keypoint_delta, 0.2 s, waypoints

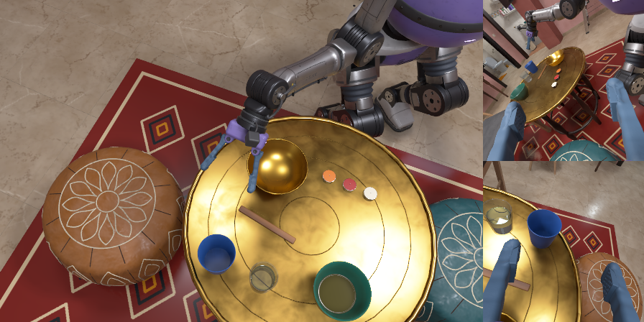R 4 852 364, -38 61 -70, -90 -8 42, 100. L 833 810 546, -97 24 2, 11 35 93, 100. Camera 1572, 3 90 43, 100 -4 0

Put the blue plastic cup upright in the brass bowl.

R492526459519507506514515496 L500500500
